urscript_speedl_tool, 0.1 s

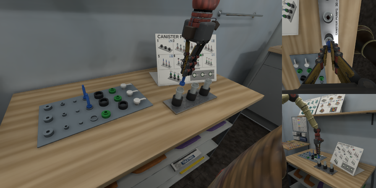R 197 211 483, 0 100 1, 49 1 -87, 9. Base. Camera 397, 3 57 82, 100 -6 0

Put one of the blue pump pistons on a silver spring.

speedl(in_tool([0.001, 0.003, 0.066, 0.00, 0.00, 0.00]), a=5)
rq_move(239)
set_base([0.000, 0.000, 0.00])
